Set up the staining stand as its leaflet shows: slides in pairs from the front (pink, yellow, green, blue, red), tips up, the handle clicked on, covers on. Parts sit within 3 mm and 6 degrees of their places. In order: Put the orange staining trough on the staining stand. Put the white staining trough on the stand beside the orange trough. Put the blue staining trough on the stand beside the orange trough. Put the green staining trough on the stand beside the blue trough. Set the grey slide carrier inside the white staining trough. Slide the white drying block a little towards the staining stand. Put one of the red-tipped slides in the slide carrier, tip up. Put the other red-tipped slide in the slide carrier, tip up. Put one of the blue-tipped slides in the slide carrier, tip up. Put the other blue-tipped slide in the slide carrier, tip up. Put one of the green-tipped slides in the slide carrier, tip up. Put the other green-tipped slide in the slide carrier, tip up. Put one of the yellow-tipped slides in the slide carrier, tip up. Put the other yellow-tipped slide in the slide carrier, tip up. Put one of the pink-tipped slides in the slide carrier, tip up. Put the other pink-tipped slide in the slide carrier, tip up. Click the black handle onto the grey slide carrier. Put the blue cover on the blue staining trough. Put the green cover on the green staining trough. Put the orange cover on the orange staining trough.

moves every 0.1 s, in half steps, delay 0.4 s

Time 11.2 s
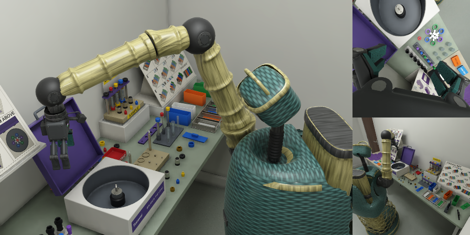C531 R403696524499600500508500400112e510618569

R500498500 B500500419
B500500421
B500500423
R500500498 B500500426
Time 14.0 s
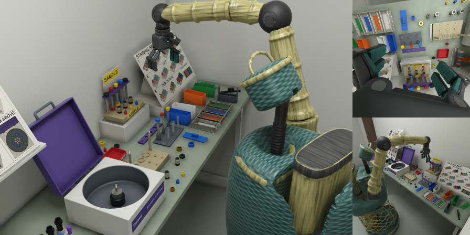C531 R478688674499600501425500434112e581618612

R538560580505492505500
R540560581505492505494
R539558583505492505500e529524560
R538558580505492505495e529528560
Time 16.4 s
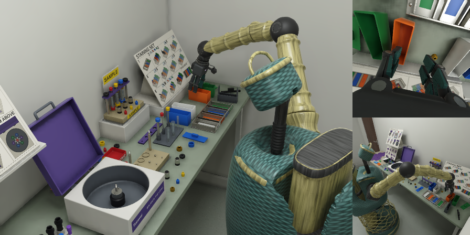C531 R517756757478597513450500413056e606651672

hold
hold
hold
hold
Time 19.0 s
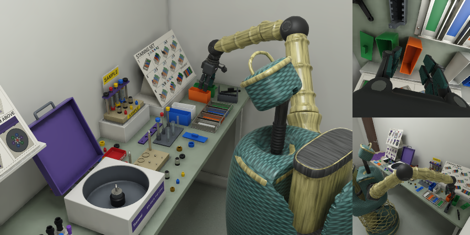C531 R530756760478597513450500413056e616651671

R498534500
R498536500
R502534498
R502530500
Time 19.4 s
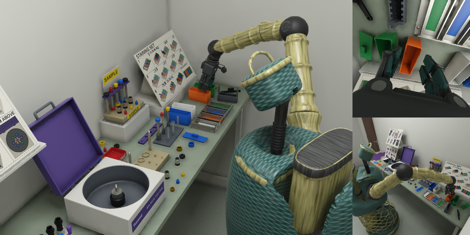C531 R530757760478597513450500413056e616651671

R500520500
hold
R500500498
R500498498500500500482
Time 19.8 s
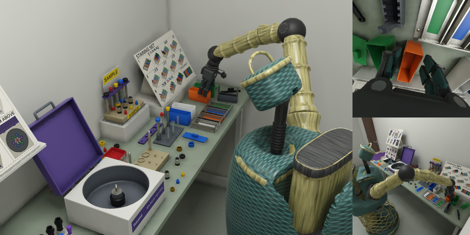C531 R530764760478597513450500413056e614653674

hold
hold
hold
hold
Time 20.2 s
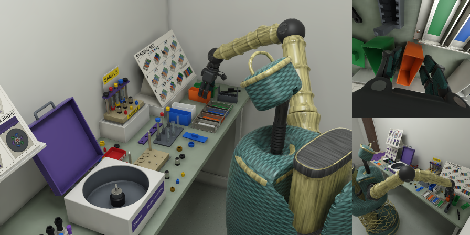C531 R530767760478597513450500413056e614654675

R498500500500500500493
R498500500500500500504
hold
hold
hold
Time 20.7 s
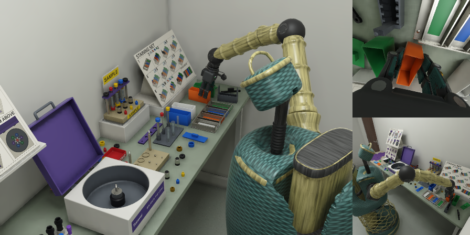C531 R530767760478597513450500413042e614654675

hold
R501466494
R505434483
R511422453498498502500
R518434426494496501500e550458459
R521456408492496500500e553460457
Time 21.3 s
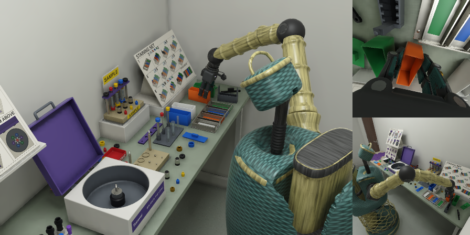C531 R530767760478597513450500413042e614654675

R523474399490496500500e551464457
R526482395490496500500e551468457
R528482395490496500500e553470457
R528484395488496500500e553474457
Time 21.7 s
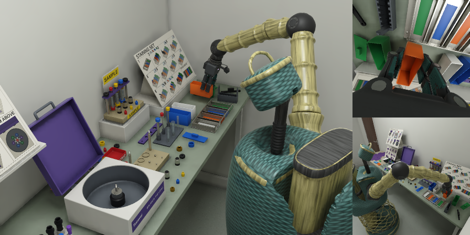C531 R533752748477597510452497413042e621646667

R527490399488496500500e548480460
R522510417490496500500e535490474
R516530438e520498492
R509544465496498499500
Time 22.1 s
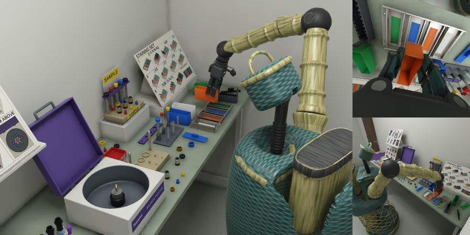C531 R538748728476597504454492412042e633638656

R503544486
R501528496
hold
hold
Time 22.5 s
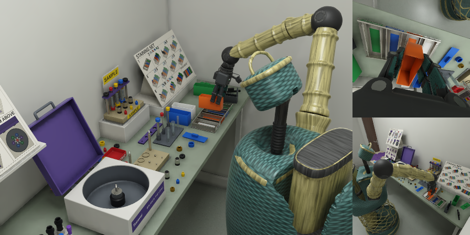C531 R542751709476597498456487411042e640635650

R498498498
R496500499
hold
R500500500
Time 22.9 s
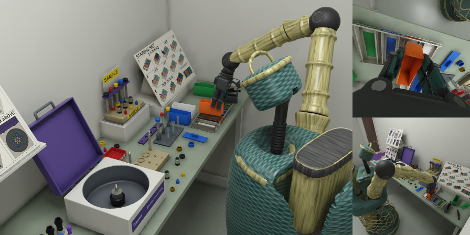C531 R543756708476597497456486411042e639636652

R500506498
R500510498
R498512500498498500500
R498510500
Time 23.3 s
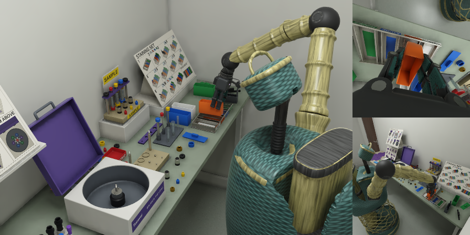C531 R542756708476597497456486411042e639636652

R500508500500500500500
R500504500
R496502501
R495504503
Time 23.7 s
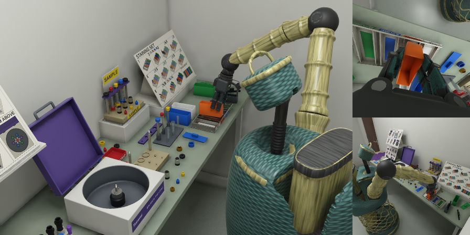C531 R542759708476597496457485411042e639637653

R498508500502500500500
R502510498503500505500
R503508496503500507500
R502506498503500507500
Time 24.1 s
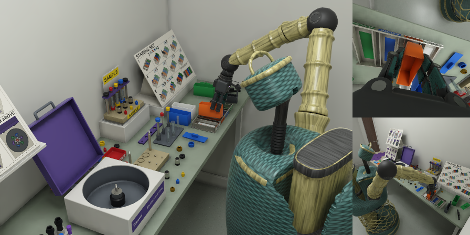C531 R542760708476597496457486411042e638637654

R504504501503500505500
R502504502504500503500
R500506500504500499500
R499506496507500497500
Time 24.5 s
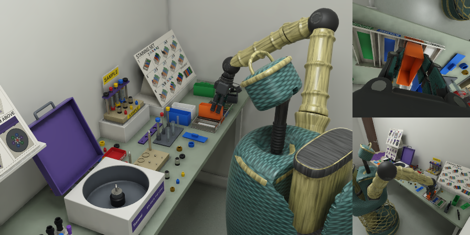C531 R543762708473596497457486411042e639638654

R497506493509500496500
R497506493511500494500
R497508493511500494500
R497508493509500496500
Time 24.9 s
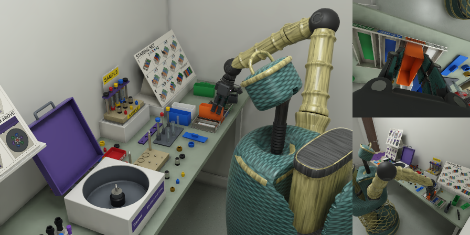C531 R543764708472596500457488410042e640638654

R499508496507500497510
R498506498504500499508
hold
hold
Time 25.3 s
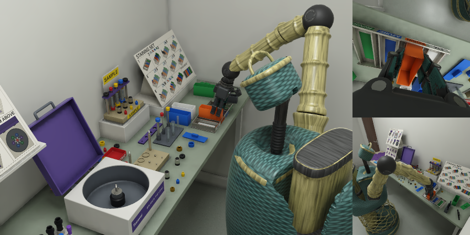C531 R542765707476597508457497410042e632633650

hold
hold
hold
hold
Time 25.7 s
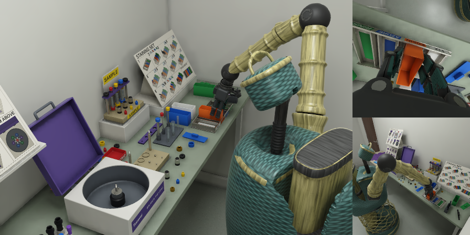C531 R542766707477597510457500410051e628631648

hold
R502500500
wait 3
R498466500
R492434500
R470420507502498500500
R444428518500496500503e491498496
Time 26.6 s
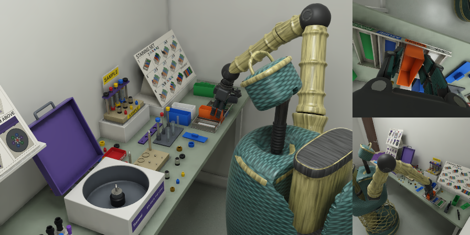C531 R543766707477597510457499410051e628631648

R420454528500496500500e462510519
R408478534500494500500
R402490533500494500500
R405496531500494500500
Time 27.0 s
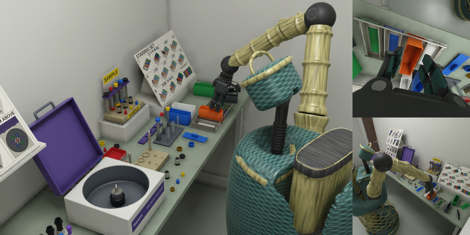C531 R540755708477597511458500409051e631629644

R420512528502496502500
R439530521502496502500
R463540511
R483542503
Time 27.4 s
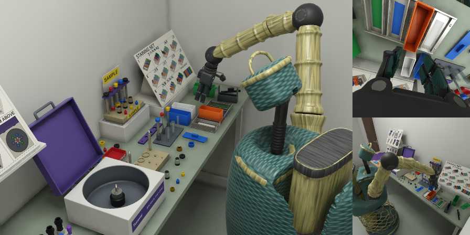C531 R520747715477597510461500408054e619632650

R496526499
R500508500
hold
hold
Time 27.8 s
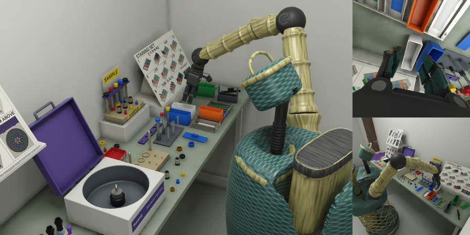C531 R507753719477597509464500407054e606637656

R500520498
R502542498
R502548500
R502540502
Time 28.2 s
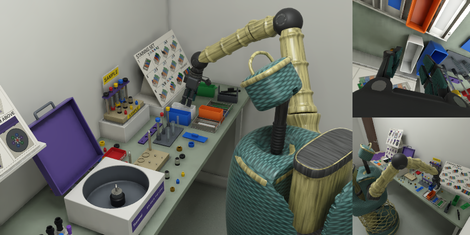C531 R506756719476597509464500407054e605638657

R502522498
R500508498
hold
R500498500500500500484
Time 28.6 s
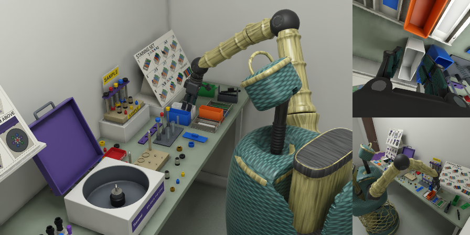C531 R506764720476597509464500407054e603640660

hold
hold
hold
hold
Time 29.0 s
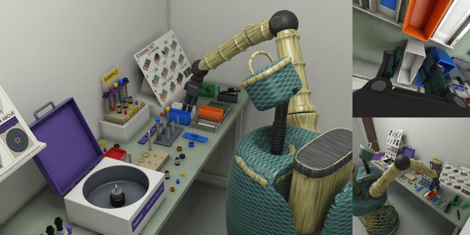C531 R506767720476597509464500407053e601641661

R500500498500500500493
R500500498500500500504
hold
R498500500
hold
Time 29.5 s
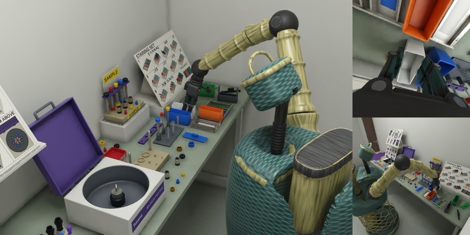C531 R506766720476597509464500407042e602641661

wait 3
R500468500
R500434498e528480483
R508412489e540472473
R518410479e542466461
R536432460505502497500e536454440
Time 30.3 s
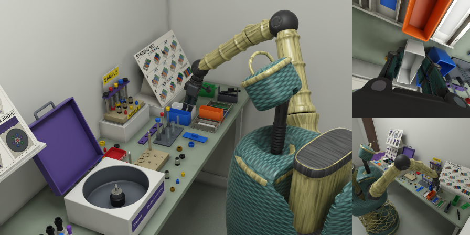C531 R506766719476597509464500407042e602641661

R554458439508506491500e525444421
R566480429508506489500
R569494427508506489500
R568506431508506489500
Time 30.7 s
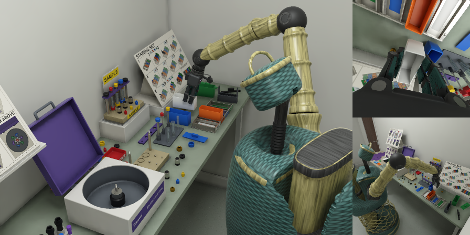C531 R508750717476597510464500407042e609635654

R563514435508506491500
R546528450505504493500
R528544471
R512550488
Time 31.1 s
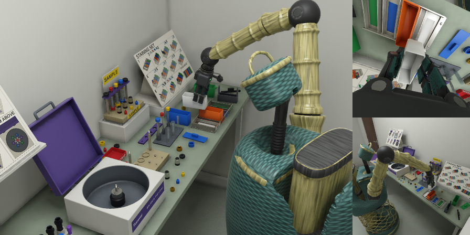C531 R522744703482597517460508409042e615623636

R505544495
R501524496
hold
R498500500
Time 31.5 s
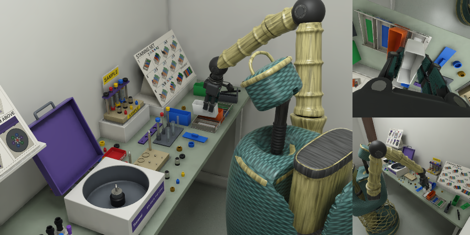C531 R532749692487597522458514410042e612617624

hold
hold
hold
R500500498
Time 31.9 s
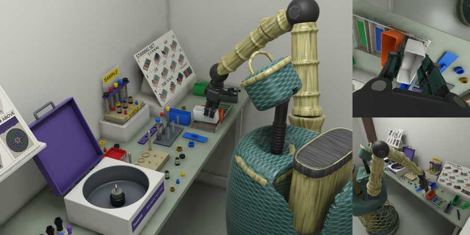C531 R533757691488597521458514410042e609618626

R500506498500502500500
R500510500
R502508500
R500506500
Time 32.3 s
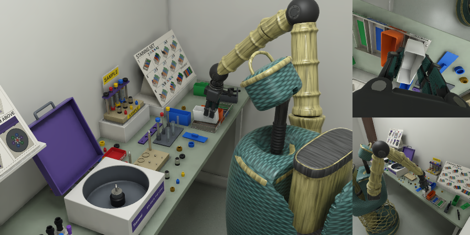C531 R533757691488597521458514410042e609618626

R496504501
R494506501
R498508500
R502508498502500502500
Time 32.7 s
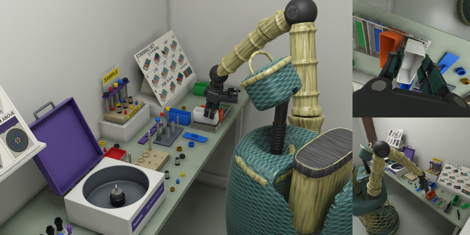C531 R533758691488597521457514411042e607618626

R505506497503500507500
R505506495505500507500
R501504494503500505500
R497504493501500504500
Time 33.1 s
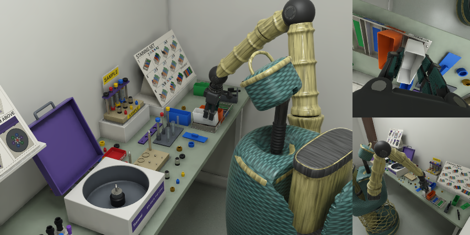C531 R532760691488597521457514411042e606619627

R500506500497500504500
R503508505493500503500
R503508505489500504500
R503508505489500506500
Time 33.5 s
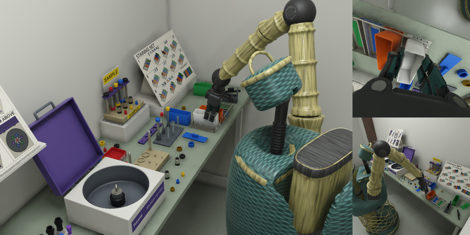C531 R533762690483596523457514411042e606618626

R503506505489500506500e546524545
R501506504491500504500
R501508504493500503500
R502508502496500501510
